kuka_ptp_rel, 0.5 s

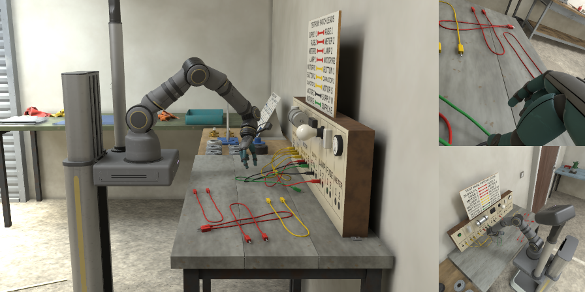R joints 3 44 29 94 129 -84 1, 468 20 78, 26 -20 -94, -61 -79 0, 28, tips 13 11 104, 13 67 105, 5 36 63. Torso joints 562. Base. Camera 372 -1631 499, -1 98 -21, 100 1 0

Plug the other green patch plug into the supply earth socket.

PTP_REL {A1 -0.11, A2 0.85, A3 -0.35, A4 -0.05, A5 -0.42, A6 0.66, A7 0.41}
